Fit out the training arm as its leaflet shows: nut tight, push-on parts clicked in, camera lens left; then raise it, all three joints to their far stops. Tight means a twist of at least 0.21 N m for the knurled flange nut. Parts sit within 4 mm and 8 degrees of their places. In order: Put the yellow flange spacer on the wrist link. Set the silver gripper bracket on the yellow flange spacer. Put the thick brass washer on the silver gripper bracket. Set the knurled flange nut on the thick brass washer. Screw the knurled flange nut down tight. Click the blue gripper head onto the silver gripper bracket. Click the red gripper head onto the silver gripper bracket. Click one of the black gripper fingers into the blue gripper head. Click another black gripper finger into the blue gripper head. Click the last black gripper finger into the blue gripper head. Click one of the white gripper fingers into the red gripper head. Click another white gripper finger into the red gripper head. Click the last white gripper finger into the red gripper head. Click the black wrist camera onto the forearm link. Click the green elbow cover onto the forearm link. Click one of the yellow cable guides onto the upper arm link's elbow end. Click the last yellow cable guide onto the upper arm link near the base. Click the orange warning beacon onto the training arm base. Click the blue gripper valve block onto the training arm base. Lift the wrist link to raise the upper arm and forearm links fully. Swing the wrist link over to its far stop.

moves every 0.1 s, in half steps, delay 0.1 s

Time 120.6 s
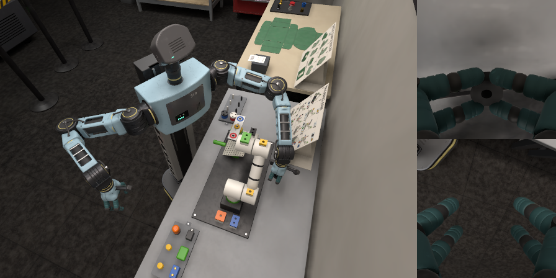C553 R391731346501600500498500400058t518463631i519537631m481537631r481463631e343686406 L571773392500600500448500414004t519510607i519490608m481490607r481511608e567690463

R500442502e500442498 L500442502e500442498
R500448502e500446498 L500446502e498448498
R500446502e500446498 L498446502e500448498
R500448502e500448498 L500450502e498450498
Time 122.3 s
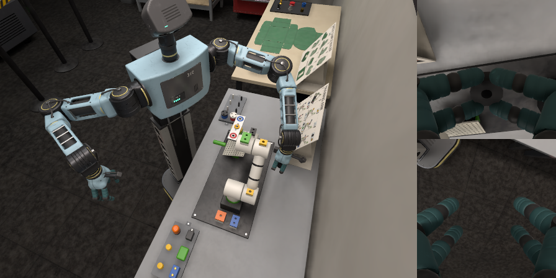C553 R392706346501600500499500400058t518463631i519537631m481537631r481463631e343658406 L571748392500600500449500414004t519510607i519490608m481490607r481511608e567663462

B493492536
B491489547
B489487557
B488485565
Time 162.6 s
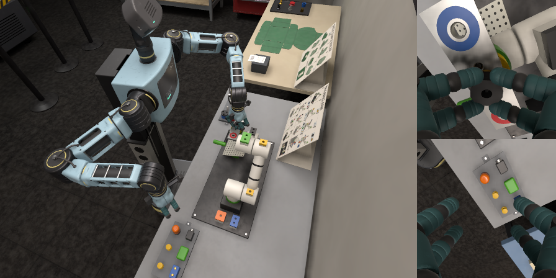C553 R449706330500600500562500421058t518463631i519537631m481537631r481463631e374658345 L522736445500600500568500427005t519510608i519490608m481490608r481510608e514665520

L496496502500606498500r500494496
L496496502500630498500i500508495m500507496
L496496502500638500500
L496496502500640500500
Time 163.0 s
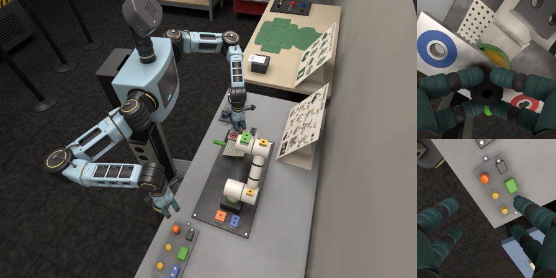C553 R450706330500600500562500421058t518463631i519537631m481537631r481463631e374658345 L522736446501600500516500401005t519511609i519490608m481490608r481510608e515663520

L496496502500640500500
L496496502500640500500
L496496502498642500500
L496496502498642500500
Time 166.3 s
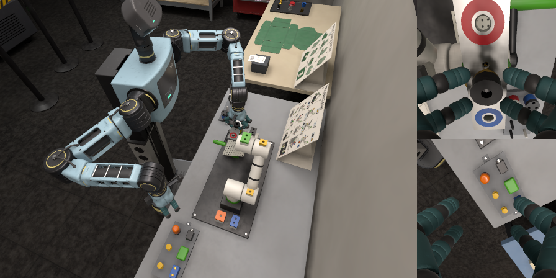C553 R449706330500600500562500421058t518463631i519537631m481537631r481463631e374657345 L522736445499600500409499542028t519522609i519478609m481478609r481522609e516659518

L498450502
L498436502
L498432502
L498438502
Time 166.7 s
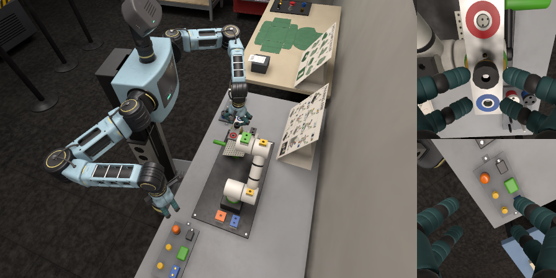C553 R449706330500600500562500421058t518463631i519537631m481537631r481463631e374657345 L522728446499600500409499542028t519522609i519478609m481478609r481522609e516656520

L498458502
hold
hold
hold
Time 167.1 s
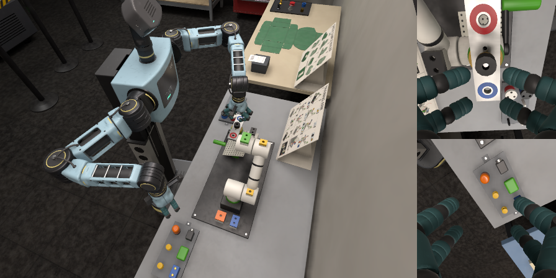C553 R449706330500600500562500421058t518463631i519537631m481537631r481463631e374657345 L522721445499600500409499542028t519522609i519478609m481478609r481522609e516652521

hold
hold
hold
L500500504
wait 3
Lr500501501
Lt500505507i500495507m500495507r500505507
Lt500518517i500481518m500481518r500519518
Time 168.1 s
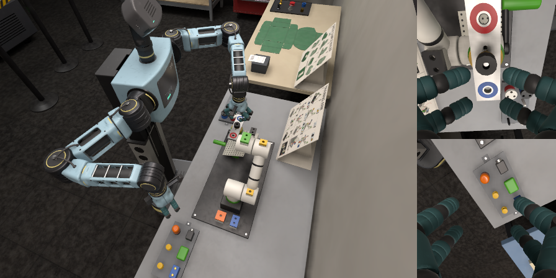C553 R449706330500600500562500421058t518463631i519537631m481537631r481463631e374657345 L522721446499600500409499542028t519522609i519478609m481478609r481522609e516652521

Lt500532521i500466522m500466522r500534522
Lt500536515i500465516m500465516r500535516
Li500471507m500471507r500529507
Lt500515501
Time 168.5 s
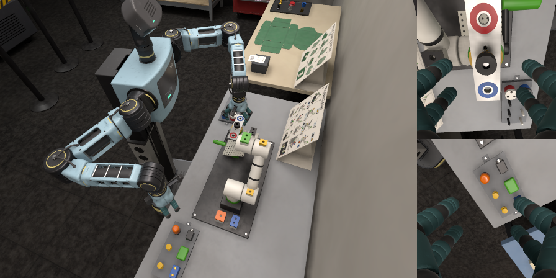C553 R449706330500600500562500421058t518463631i519537631m481537631r481463631e374657345 L522721446499600500409499542085t519552630i519450630m481450630r481550630e516652521

hold
hold
L494502528500488500500t500494500i500506500m500506500r500494500
L491506556500474500500t500488500i500512500m500512500r500488500
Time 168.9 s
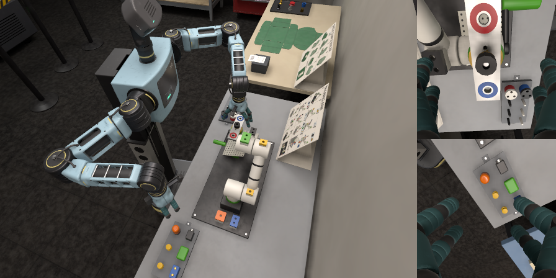C553 R449706330500600500562500421058t518463631i519537631m481537631r481463631e374657345 L522721446499600500409499542112t519566631i519434631m481434631r481566631e516652521

L487514589500454500500
L482522613500438500500t500490499i500511499m500510499r500490499e464500602
L477532623500426500500t500490499i500511499m500510499r500490499
L475538621500420500500t500489500i500511500m500511500r500489500
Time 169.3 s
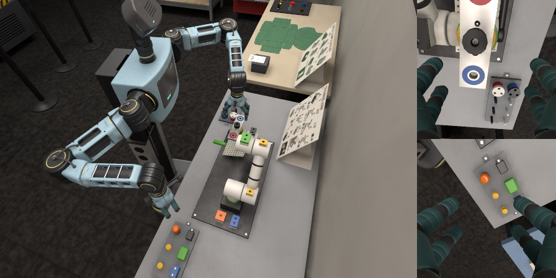C553 R449706330500600500562500421058t518463631i519537631m481537631r481463631e374657345 L521723458500600500402500521092t519554631i519446631m481446631r481554631e512653532

L473546615500418500500t500488500i500512500m500512500r500488500
L474552609500418500500t500488500i500513500m500512500r500488500
L474558603502418500500t500488500i500512500m500512500r500488500
L472564599502420500500t500489500i500511500m500512500r500488500
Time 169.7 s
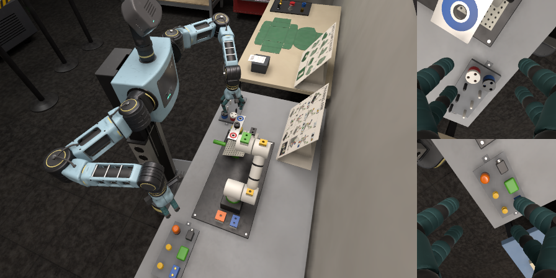C553 R449706330501600500562500421058t518463631i519537631m481537631r481463631e374657345 L517731477500600499403500475065t519540631i519459631m481458631r481542631e502655550

L470572596502420500500t500497500i500504500m500505500r500495500
L471580592500420500500t500493499i500511499m500511499r500489499
L471588590500420500500t500498500i500503500m500503500r500497500
L473592587502422500500t500493498i500510498m500510498r500490498
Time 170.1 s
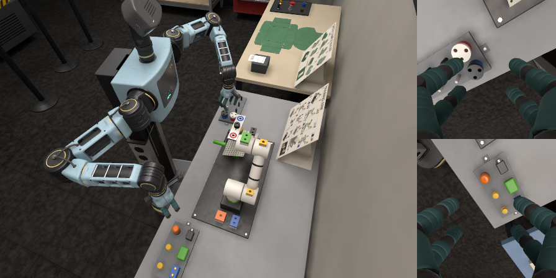C553 R449706330500600500562500421058t518463631i519537631m481537631r481463631e374657345 L513743493500600499425500433047t519531631i519468631m481468631r481532631e491659561

L476588577502432500500t500501500i500499500m500499500r500501500
L481574561502448500500
L488548539500468498500t500503501
hold
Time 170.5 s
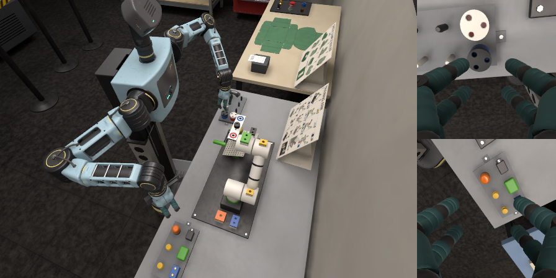C553 R449706330501600500562500421058t518463631i519537631m481537631r481463631e374657345 L509757506500600500458500409040t519528630i519473630m481473630r481527631e484662566

hold
hold
hold
hold
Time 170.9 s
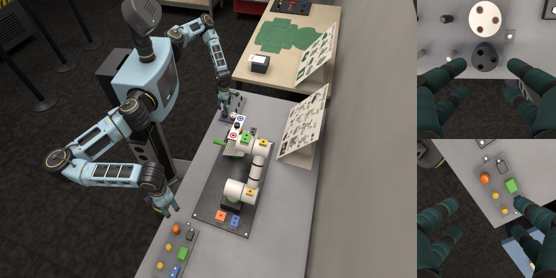C553 R449706330500600500562500421058t518463631i519537631m481537631r481463631e374657345 L508760509501600500464500407043t519530631i519471631m481471631r481529631e482662566

hold
hold
L500500498
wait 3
L498528504500500502500
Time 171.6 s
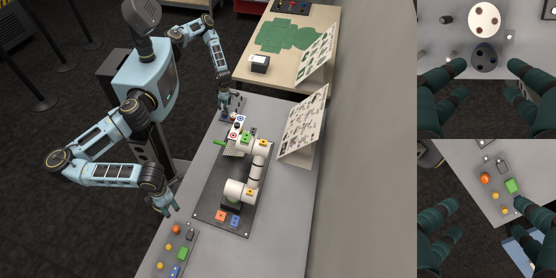C553 R449706330500600500562500421058t518463631i519537631m481537631r481463631e374657345 L509760508501600500464500407043t519530631i519471631m481471631r481529631e483662566

L498558508e523518481
L500582508e534524474
L500586506
L500572504
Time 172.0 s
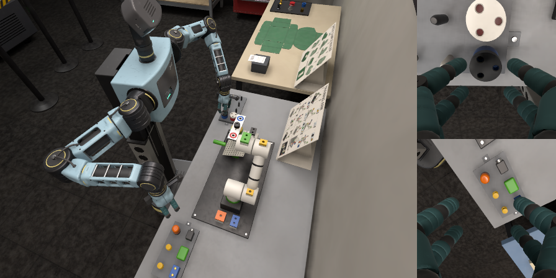C553 R449706330501600500562500421058t518463631i519537631m481537631r481463631e374657345 L509770509499600500464500407043t519530631i519471631m481471631r481529631e486665564

L498554502
L498530502
L498514502
hold
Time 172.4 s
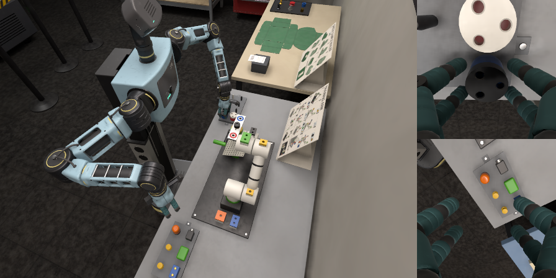C553 R449706330500600500562500421058t518463631i519537631m481537631r481463631e374657345 L509779509499600500464500407043t519530631i519471631m481471631r481529631e490669560

Lt500494500i500505500m500505500r500495500
L498500500t500488500i500511500m500511500r500488500
Lt500488500i500511500m500511500
Lt500488500i500511500m500512500r500488500
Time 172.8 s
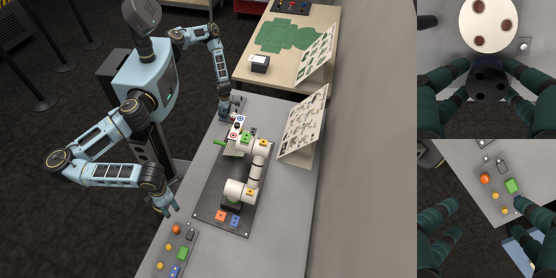C553 R449706330500600500562500421058t518463631i519537631m481537631r481463631e374657345 L509779509500600500464500407030t519523631i519477631m481476631r481523631e490669559

Lt500499499i500502499m500502499r500498499
Lt500496498i500508497m500509497r500492497
Lt500492496i500515494m500515494r500486494
Lt500491496i500516494m500516494r500485494
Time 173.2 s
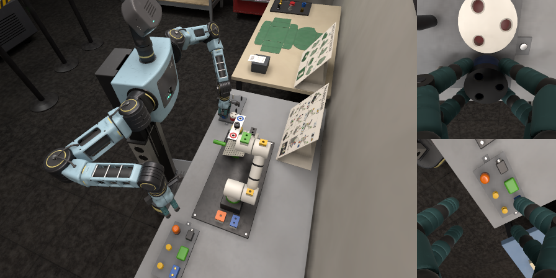C553 R449706330500600500562500421058t518463631i519537631m481537631r481463631e374657345 L508779509500600500464500407026t519520631i519478631m481478631r481521631e490670559

Li500514495
hold
Lm500514495
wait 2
L498484500
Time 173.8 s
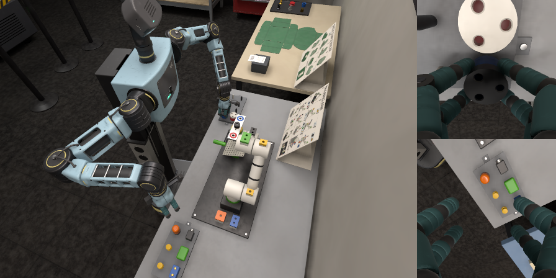C553 R449706330500600500562500421058t518463631i519537631m481537631r481463631e374657345 L508779509500600500464500407023t519519630i519480630m481479630r481520630e490670559

L498464500
L500438500
L500416500
L502392494
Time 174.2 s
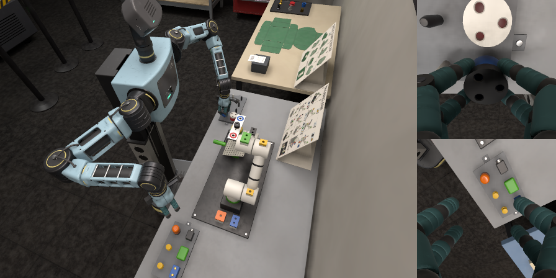C553 R449706330500600500562500421058t518463631i519537631m481537631r481463631e374657345 L509773509500600500464500407023t519519630i519480630m481479630r481520630e488667561

L505374488
L511364477
L516366463
L523376441
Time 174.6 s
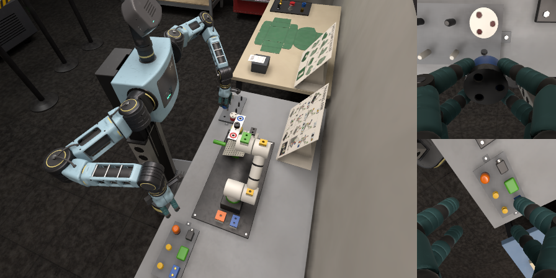C553 R449706330500600500562500421058t518463631i519537631m481537631r481463631e374657345 L510752507500600500464500407023t519519630i519480630m481479630r481520630e482660567

L532390422e554478469
L540406402e581480447
L542420390e594478429
L539422386
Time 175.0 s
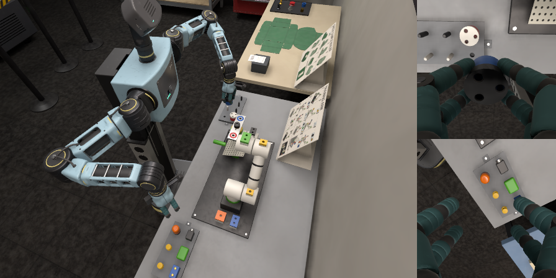C553 R449706330500600500562500421058t518463631i519537631m481537631r481463631e374657345 L516734494500600500464500407023t519519630i519480630m481479630r481520630e488657563

L533418386
L526412389
L522410395
L517424407
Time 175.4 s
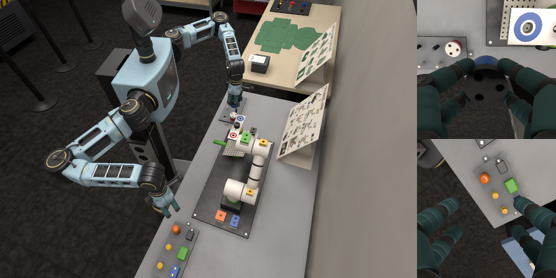C553 R450706330500600500562500421058t518463631i519537631m481537631r481463631e374657345 L521720474500600501464501407023t519519630i519480630m481479630r481520630e503653549

L514442423
L509466450
hold
hold
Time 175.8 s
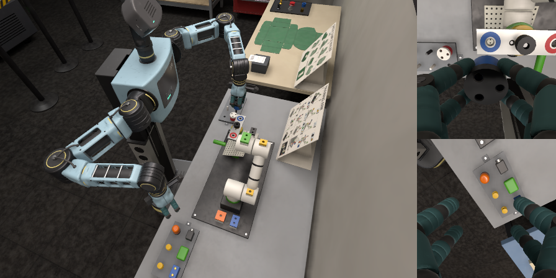C553 R449706329500600500562500421058t518463631i519537631m481537631r481463631e374657345 L524711462499600501464501407023t519519630i519480630m481479630r481520630e510649537

hold
hold
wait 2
Lt499493498i501514495m501515495r501487495
hold
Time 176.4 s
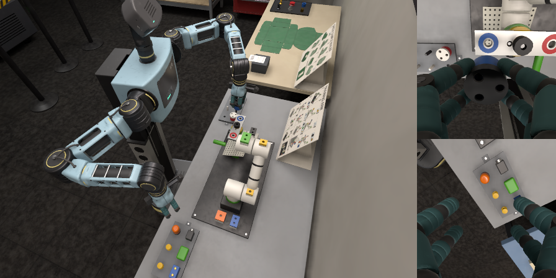C553 R449706330500600500562500421058t518463631i519537631m481537631r481463631e374657345 L524711462500600500464500407023t519519630i519480630m481480630r481520630e510649537

hold
L508522496
L519546491
L521568489
L517574491
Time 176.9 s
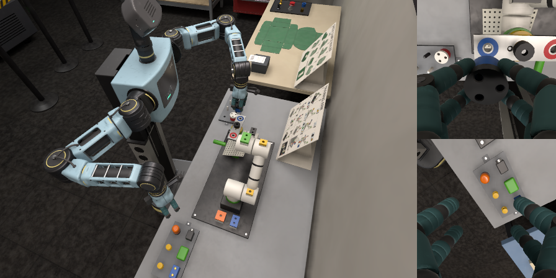C553 R449706330501600500562500421058t518463631i519537631m481537631r481463631e374657345 L526716461499600500464500407023t519519630i519480630m481480630r481520630e511650535

L508566496
L502550500498500498500
L498528502
L498512502
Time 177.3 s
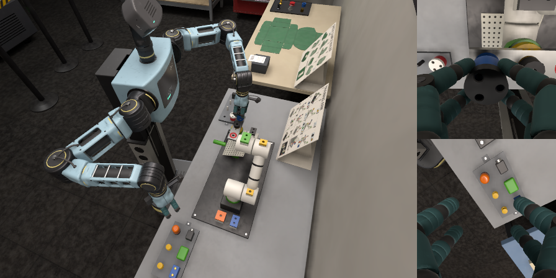C553 R449706330500600500562500421058t518463631i519537631m481537631r481463631e374657345 L528726459499600500464500407023t519519630i519480630m481480630r481520630e512655533

hold
hold
hold
Lt500490497i501518493m501518492r501482493
Lt500482493i501529486m501529485r501471486
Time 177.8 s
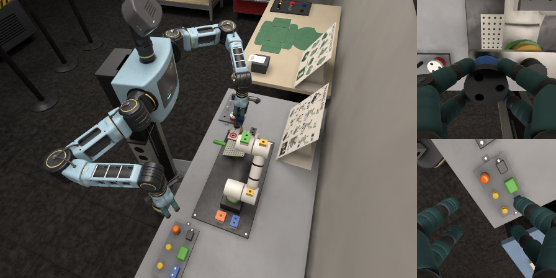C553 R449706330500600500562500421058t518463631i519537631m481537631r481463631e374657345 L528727459500600500464500407023t519519630i519480630m481480630r481520630e512656533

L498500502t500479491i501533482m501534481r501467482
L498504502i501533482m501533482r501466482
L498508502i501532482m501532482r501467482
L500512502i501532482m501532482r501467482
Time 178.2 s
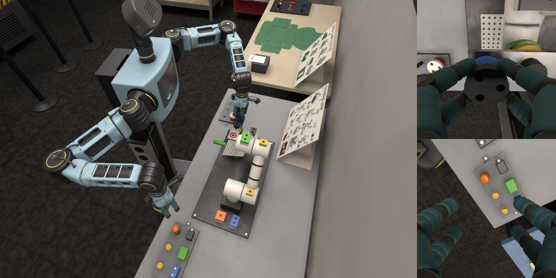C553 R449706330500600500562500421058t518463631i519537631m481537631r481463631e374657345 L528728459500600500464500407021t519518630i519482630m481481630r481519630e512656533

L498512502t499480491i501532482m501532482r501467482
L498514502
L498516502
L498518502
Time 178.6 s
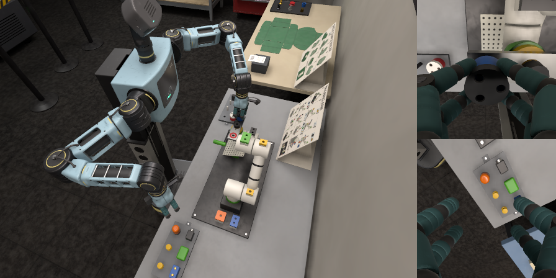C553 R449706330501600500562500421058t518463631i519537631m481537631r481463631e374657345 L528729459500600500464500407020t519518629i519482630m481481629r481519630e512657533

L500520504
L500520504
L500522504
L500518504
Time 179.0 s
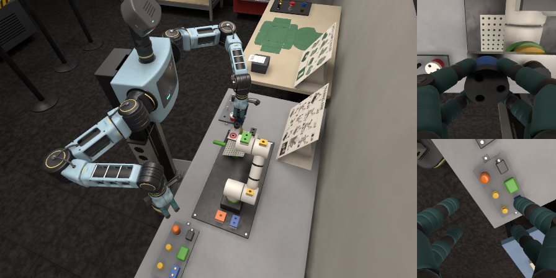C553 R449706330501600500562500421058t518463631i519537631m481537631r481463631e374657345 L528730459500600500464500407020t519518629i519482629m481482629r481519630e512658532

L498516504
Lt499479490i500532483m500532483
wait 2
L498510504502500502500t499489496i500517493m500517493r500482493
L498504504t500500501i500501500m500501500r500501500
L498502504t500502500i500498500m500498500r500502500
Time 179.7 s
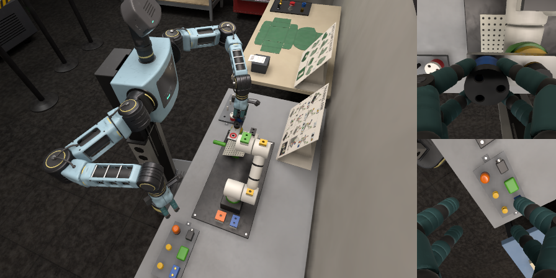C553 R449706330501600500562500421058t518463631i519537631m481537631r481463631e374657345 L528731459500600500464500407021t519518629i519481630m481481629r481519630e512658532

L498502504500500500500t500504500i500496500m500496500r500504500
Lt500507500i500493500m500493500r500507500
L498502504t499509501i500491501m500491501r500508501
Lt499509501r500508501
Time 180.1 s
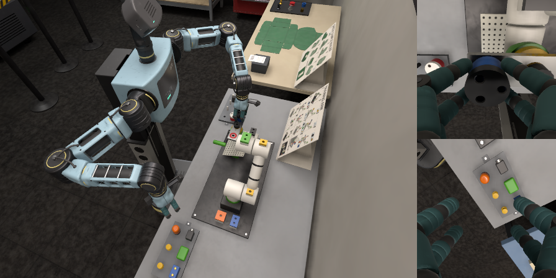C553 R450706330500600500562500421058t518463631i519537631m481537631r481463631e374657345 L528731459500600500464500407032t520524630i519476630m481476630r481525630e512658532

Lt499504501i500496501m500496501r500504501
L498490502
L498476502e500486504
L498460502e500478506
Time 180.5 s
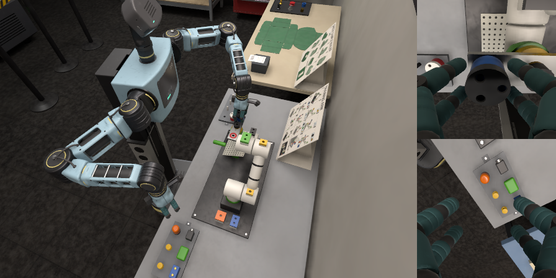C553 R449706330501600500562500421058t518463631i519537631m481537631r481463631e374657345 L528731460500600500464500407043t519530631i519471631m481471631r481530631e512658532

L500450502e500474506
L497444514e495474516
L494446536e486474535
L488456567
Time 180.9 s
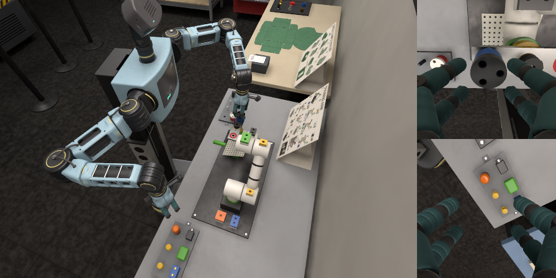C553 R449706330500600500562500421058t518463631i519537631m481537631r481463631e374657345 L528722460500600500464500407043t519530631i519471631m481470631r481530631e512654533

L484470599
L479494617
L479524621
L482556611
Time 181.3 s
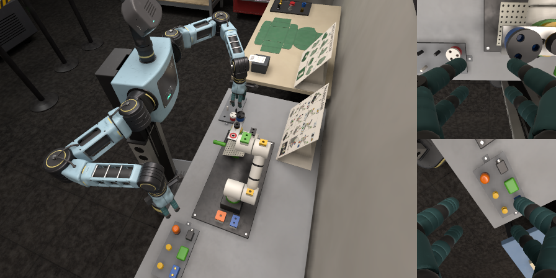C553 R449706330500600500562500421058t518463631i519537631m481537631r481463631e374657345 L525718476500600500464500407043t519530631i519471631m481470631r481530631e505652547

L484584597
L487604581
L488616569500500500500
L490624562
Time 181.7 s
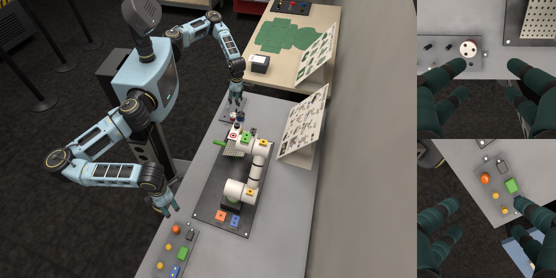C553 R449706330500600500562500421058t518463631i519537631m481537631r481463631e374657345 L523732492499600500464500407043t519530631i519470631m481470631r481530631e494655558

L493626556e488526507
L495618550
L498602544
L498574534
